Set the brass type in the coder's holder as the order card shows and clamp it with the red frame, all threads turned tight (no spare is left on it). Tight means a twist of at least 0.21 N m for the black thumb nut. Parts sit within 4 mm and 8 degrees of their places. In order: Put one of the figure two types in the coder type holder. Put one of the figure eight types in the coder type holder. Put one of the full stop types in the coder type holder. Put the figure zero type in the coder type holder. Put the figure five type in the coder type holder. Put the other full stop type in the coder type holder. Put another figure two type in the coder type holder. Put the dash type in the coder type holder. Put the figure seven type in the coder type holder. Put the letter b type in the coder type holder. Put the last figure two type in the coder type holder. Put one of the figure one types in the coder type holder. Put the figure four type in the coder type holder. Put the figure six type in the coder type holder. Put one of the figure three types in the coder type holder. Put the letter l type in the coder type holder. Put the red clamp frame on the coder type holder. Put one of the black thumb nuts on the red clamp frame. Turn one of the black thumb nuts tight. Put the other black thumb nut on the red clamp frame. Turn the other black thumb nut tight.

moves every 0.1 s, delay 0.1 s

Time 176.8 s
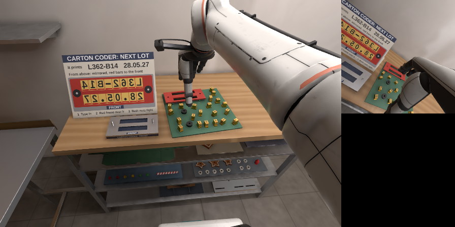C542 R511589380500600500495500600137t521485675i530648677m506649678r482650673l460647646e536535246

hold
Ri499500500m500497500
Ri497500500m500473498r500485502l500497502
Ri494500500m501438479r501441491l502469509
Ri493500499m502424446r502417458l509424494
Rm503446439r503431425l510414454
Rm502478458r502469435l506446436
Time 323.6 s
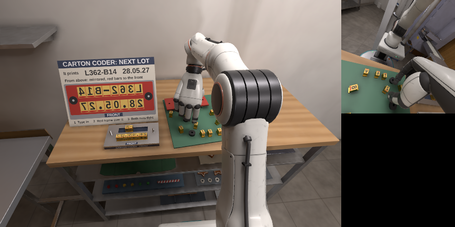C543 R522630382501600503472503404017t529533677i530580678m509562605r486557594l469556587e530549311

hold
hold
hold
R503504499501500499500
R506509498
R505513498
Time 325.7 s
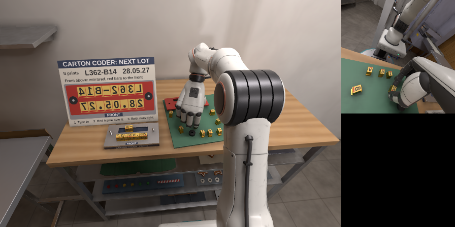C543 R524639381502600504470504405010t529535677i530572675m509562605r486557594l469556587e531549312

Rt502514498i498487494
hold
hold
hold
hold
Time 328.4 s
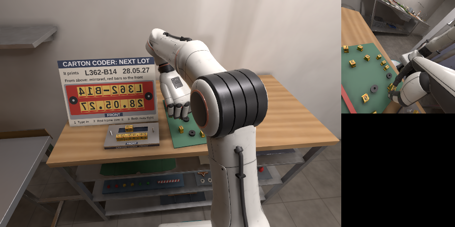C543 R506624381496600507555508417010t529536678i529571675m509562605r486557594l469556587e518545304

R489498499501481501500
R490498499501482500500
R490498499501482500500
R490498499501481501500
R491498499501482501500
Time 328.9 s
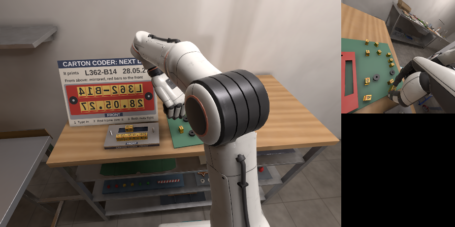C543 R499623381492600506583510444010t529536678i529571675m509562605r486557594l469556587e516543297

R491498499501482501500
R490499499501481501500
R491499499500481501500
R491498499500482501500
R491498499501482501500
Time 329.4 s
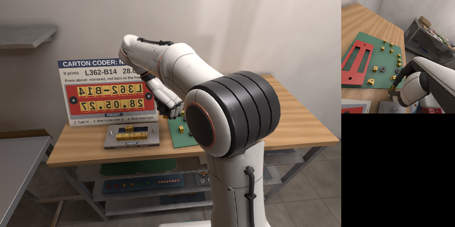C543 R493623381489599502597511478010t529536678i529572675m509562605r486557594l469556587e516540292

R491498499501482501500
R491499499500481501500
R491499500500481501500
R491499500501481501500
R490499499501482501500
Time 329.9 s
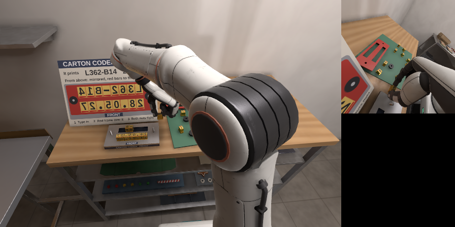C542 R488623381488599499599512510010t529536678i529571675m509562605r486557594l469556587e517538287

R490499499500482502500
R490500500500482502500
R490500500501481501500
R490500499500481501500
R490499499500482501500
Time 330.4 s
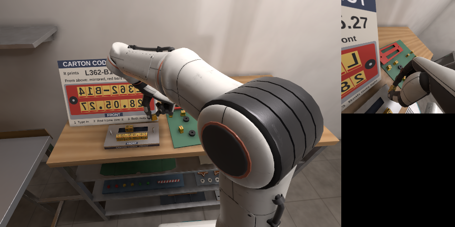C542 R481624381488599493587514548010t529536678i529571675m509562605r486557594l469556587e520536281

R490500500500482502500
R489500500500481502500
R489500500500482501500
R489501500500482501500
R489501499500482502500
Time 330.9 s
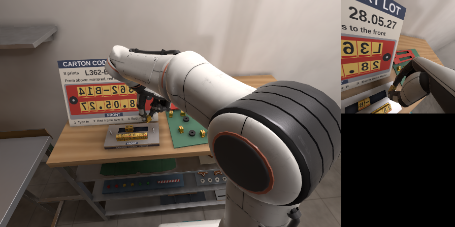C542 R475624381490599488565516575010t529536678i529571675m509562605r486557594l469556587e522536277

R488501499500482502500
R488501500500482501500
R488501500499481501500
R488501499499481502500
R488502500500482502500
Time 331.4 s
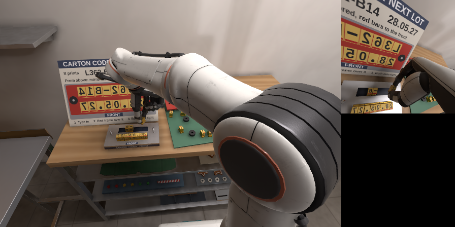C542 R468626381494598484537517591010t529536678i529571675m509562605r486557594l469556587e523535276

R487502500500482501500
R487502500499482501500
R488502499499483501500
R491502499499486501500
R493501500500491501500
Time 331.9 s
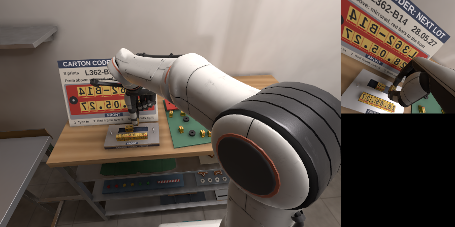C542 R461627381500598481503519598010t529536678i529571675m509562605r486557594l469556587e522535277

R497500500500496501500
hold
R502499499500500501500
hold
R501500500499500501500
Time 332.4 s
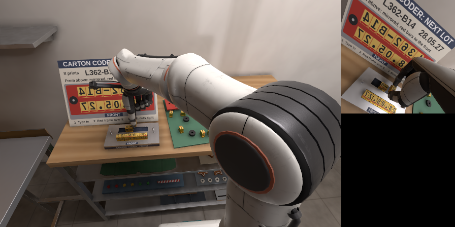C542 R459628381501598481494519598010t529536678i529571675m509562605r486557594l469556587e522536278

R500503501496498500500
R499508501493496500500
R499513500494497500500
R501515500
R501512500
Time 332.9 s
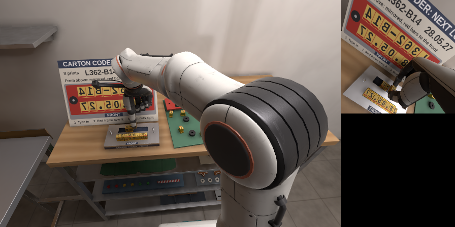C543 R458633381502596473490527596010t529536678i529572675m509562605r486557594l469556587e519537283

R501508499
R501505499
R501502500
R501500501
R501499501501500500500
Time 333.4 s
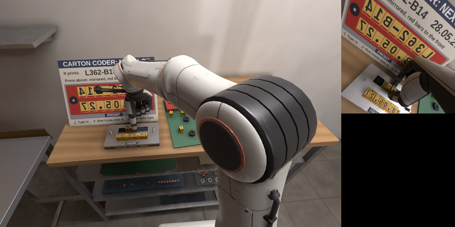C542 R458637381502596473490527596010t529536678i529572675m509562605r486557594l469556587e519537284

R500499500503500500500
R500499498504500501500
R501500497506500501500
R501500496507501500500
R500499496508501500500
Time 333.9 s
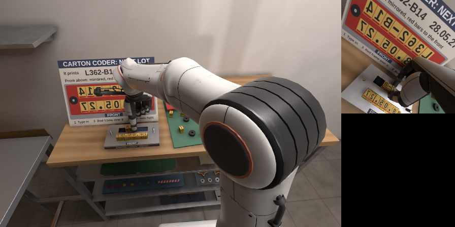C542 R458637381502598478490522597010t529535678i529571675m509562605r486557594l469556587e520537281

R500498496507500501500
R501498497504500501500
hold
R501499499
hold
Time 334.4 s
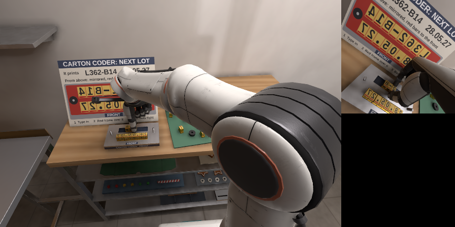C542 R458637380501599488491512599010t529535678i529571675m509562605r486557594l469556587e522535277

Rt502493500i500509503
Rt504488499i500510502
Rt505484499i500509502
Rt501494499i500506501
Rt497502500i500500501
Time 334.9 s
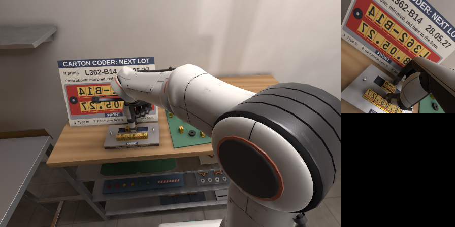C542 R458637380501599488490512599025t533525677i529581677m509562605r486557594l469556587e522535277

Rt494509501i500498500
Rt492513501
Rt497508501
Rt501501500i500500501
Rt506496499
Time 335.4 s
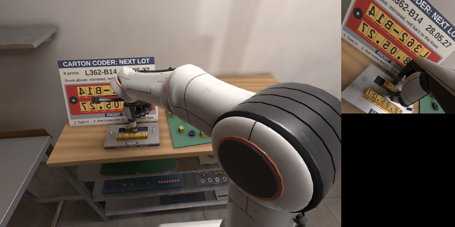C542 R458637380501599488491513599014t526536678i529579677m509562605r486557594l469556587e522535277

Rt508493497
Rt504496498i501500499
Rt499499500
Rt496502501i500501500
Rt497503501
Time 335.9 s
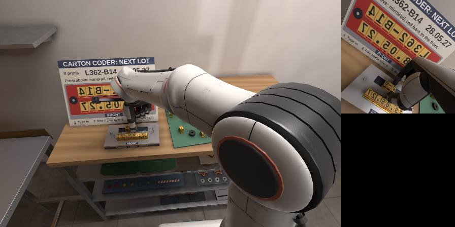C542 R458637380501599488491512599019t531531677i530580677m509562605r486557594l469556587e522535277

hold
R501499500t499501500
hold
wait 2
R501489499
R504480499
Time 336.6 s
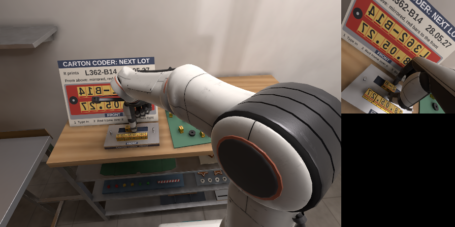C542 R458637380501599488491513599017t529533677i529580678m509562605r486557594l469556587e522535277

R515475498501499500500
R529477497501498500500
R541483497501497500500
R546491497501497500500
R549495496501497500500
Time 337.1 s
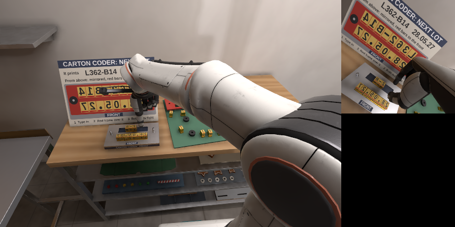C542 R469626380501599489488511599017t529533677i529580678m509562605r486557594l469556587e529534268

R551497495502497500500
R550498495502496500500
R550499496501496500500
R550501496501497500500
R549502496501497499500
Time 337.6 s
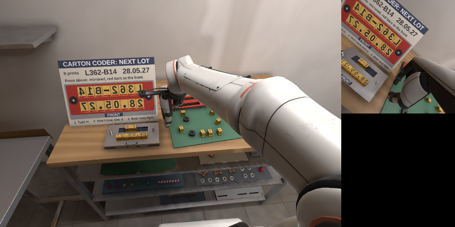C542 R499625377500600493480507598017t529533677i529580678m509562605r486557594l469556587e535534252

R549503496501496499500
R550506496501496499500
R549508496502497500500
R545508496501497500500
R535507497501498499500
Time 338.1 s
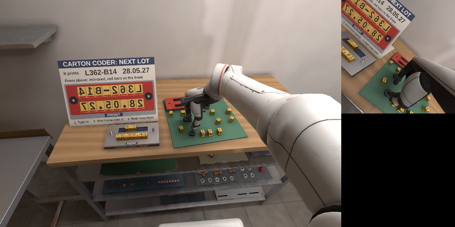C542 R523628375500600496474504597017t529533677i529580678m509562605r486557594l469556587e532535248

R524505498
R513503499500499499500
hold
hold
R500499499
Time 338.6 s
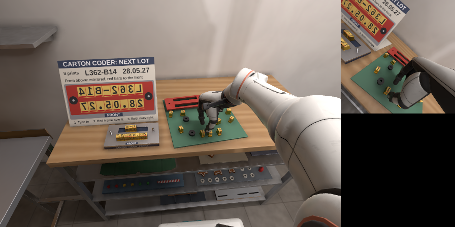C542 R534630374500600497472503596017t529533677i529580678m509562605r486557594l469556587e530535249

R500500499500500499500
R499504499
R497509498
R498514498
R499516499
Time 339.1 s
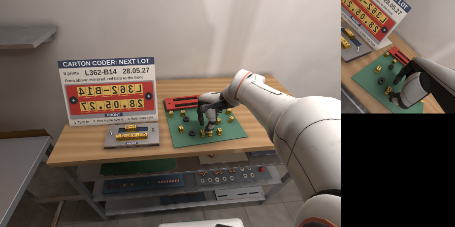C542 R534632374501600497472503596017t529533677i529580678m509562605r486557594l469556587e530535249

R500514501
R499512501
R500506501
R500501500
R500499500500500500500
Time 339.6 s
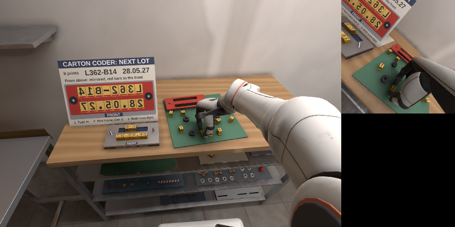C542 R533639374501600497472504596017t529533677i529580678m509562605r486557594l469556587e531534252

hold
Rt500506500i500490496
hold
hold
Rt500505500i500494498
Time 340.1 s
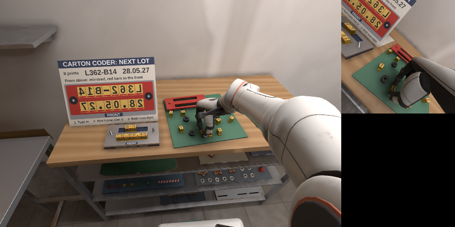C542 R533639374501600496472504596011t529536677i530574675m509562605r486557594l469556587e531534253

Rt499508499i499491497
Rt499510499i499491497
Rt499512498i499490496
Rt500512498i499488495
Rt502511498i499487494
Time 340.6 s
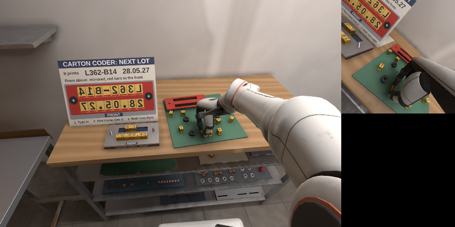C542 R533639374501600496472504596010t528537678i529573676m509562605r486557594l469556587e531534252

hold
hold
hold
hold
R500501500
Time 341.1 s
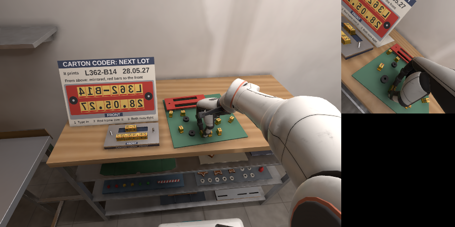C542 R533639374501600496472504596010t529536678i529572675m509562605r486557594l469556587e531534252

hold
hold
R500491499
R498480499
R490471501
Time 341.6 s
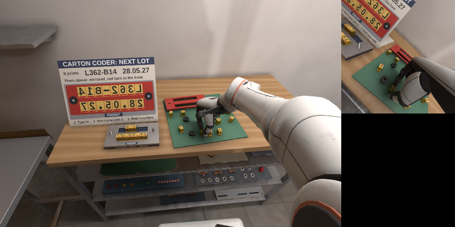C542 R533636374501600496472504596010t529536678i529572675m509562605r486557594l469556587e531534252

R479468502499501499500
R466474503498502499500
R456485503497503500500
R451493503497504500500
R451496503497504500500
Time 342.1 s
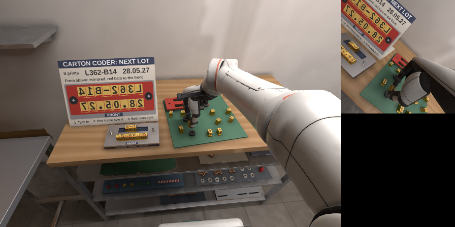C542 R513624376502600493476508597010t529536678i529572675m509562605r486557594l469556587e534535249

R450497503497503500500
R450498503498503501500
R450499503498504501500
R452500503497505501500
R450501503497504501500
